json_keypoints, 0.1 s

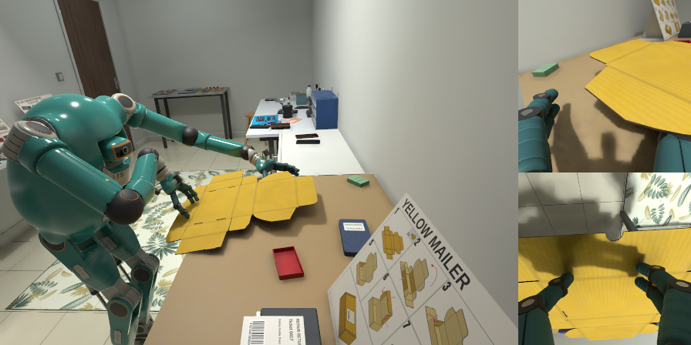R 376 -6 813, 48 6 -88, -3 100 5, 88, tips 0 -53 146, 12 52 147, -12 51 147. L 728 179 829, 71 -63 -31, -69 -71 -16, 126, tips 0 74 145, 12 -73 146, -12 -73 146. Base. Camera 766 -960 1357, -11 91 -39, 99 9 -7
{"right": {"points": [318.7, -13.9, 918.2, 377.9, -60.2, 810.3, 374.6, 47.4, 816.1], "thumb": [0.0, -53.4, 145.9], "index": [11.5, 51.5, 146.6], "middle": [-11.5, 51.5, 146.6]}, "left": {"points": [641.9, 254.4, 866.7, 677.1, 127.5, 817.8, 778.0, 230.6, 841.1], "thumb": [0.0, 74.1, 145.2], "index": [11.5, -73.4, 146.4], "middle": [-11.5, -73.4, 146.4]}, "base": [0.0, 0.0, 0.000]}

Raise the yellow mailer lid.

{"right": {"points": [337.5, -14.5, 937.1, 407.9, -59.6, 835.4, 403.8, 48.2, 842.2], "thumb": [0.0, -53.6, 145.8], "index": [11.5, 52.1, 146.6], "middle": [-11.5, 52.1, 146.6]}, "left": {"points": [642.1, 255.2, 866.6, 677.1, 128.2, 817.8, 778.1, 231.2, 841.0], "thumb": [0.0, 73.7, 145.2], "index": [11.5, -73.3, 146.5], "middle": [-11.5, -73.3, 146.5]}}
